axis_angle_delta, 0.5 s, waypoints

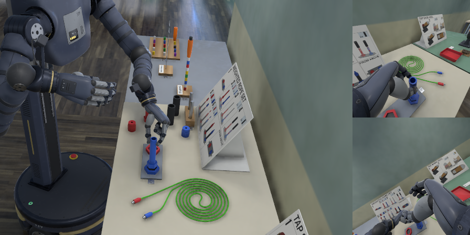R 456 -378 452, 25 89 -39, 97 -25 5, 49, tips 15 15 124, 21 79 126, 4 79 125, -12 80 122, -27 82 110. L 554 -206 147, 2 -57 -82, -100 1 -4, 8, tips 15 -32 124, 15 -66 125, 6 -45 63, -10 -42 56, -22 -41 51. Base. Camera 930 -1209 1024, -23 78 -58, 93 34 9

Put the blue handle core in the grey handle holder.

right position: 0.0 0.0 0.0; gripper: 5.0; thumb: 0.0 0.0 0.0; index: 0.0 0.0 0.0; middle: 0.0 0.0 0.0; ring: 0.0 0.0 0.0
left position: 0.0 0.0 -0.6; rotation: 0.58 0.42 0.70 0.7; gripper: 0.0; thumb: 0.1 -1.1 -0.4; index: 0.2 1.2 -0.4; middle: 0.0 0.0 0.0; ring: 0.0 0.0 0.0; little: 0.0 0.0 0.1
base: 0.0 0.0 0.0
